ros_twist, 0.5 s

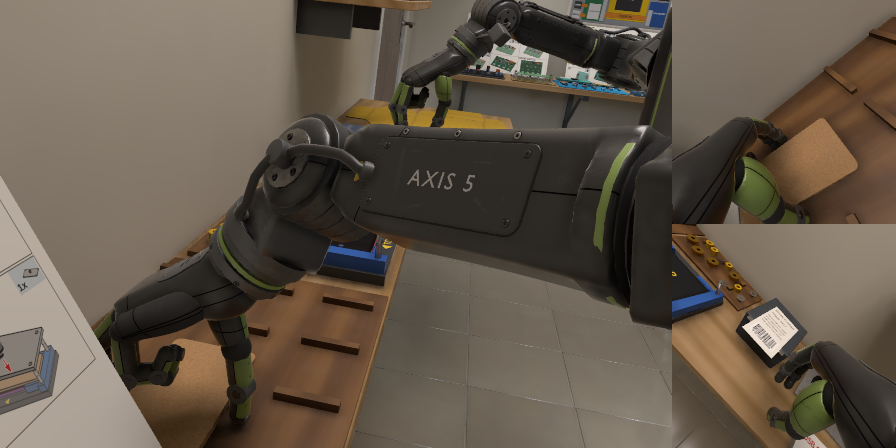R 382 -365 113, -1 0 -100, 97 25 -1, 30, tips 15 24 125, 24 69 126, 6 69 126, -10 40 66, -21 39 59. L 503 337 20, 0 1 -100, -100 1 0, 84, tips 15 3 124, 24 -96 126, 6 -96 125, -10 -40 66, -22 -39 59. Base. Camera 330 717 327, 15 -92 -35, -98 -20 10

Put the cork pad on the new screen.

right_twist: {linear: {x: 0.000, y: 0.000, z: 0.000}, angular: {x: 0.00, y: 0.00, z: 0.00}}
right_gripper: {position: 0.030}
right_thumb: {thumb_x: 0.000, thumb_y: 0.000, thumb_z: 0.000}
right_index: {index_x: 0.000, index_y: 0.000, index_z: 0.000}
right_middle: {middle_x: 0.000, middle_y: 0.000, middle_z: 0.000}
right_ring: {ring_x: 0.000, ring_y: 0.000, ring_z: 0.000}
right_little: {little_x: 0.000, little_y: 0.000, little_z: 0.000}
left_twist: {linear: {x: 0.000, y: 0.000, z: 0.000}, angular: {x: 0.00, y: 0.00, z: 0.00}}
left_gripper: {position: 0.058}
left_thumb: {thumb_x: 0.002, thumb_y: -0.022, thumb_z: 0.002}
left_index: {index_x: 0.000, index_y: 0.009, index_z: 0.002}
left_middle: {middle_x: 0.000, middle_y: 0.008, middle_z: 0.000}
left_ring: {ring_x: 0.000, ring_y: 0.000, ring_z: -0.004}
left_little: {little_x: 0.002, little_y: 0.000, little_z: -0.006}
cmd_vel: {linear: {x: 0.000, y: 0.000}, angular: {z: 0.000}}
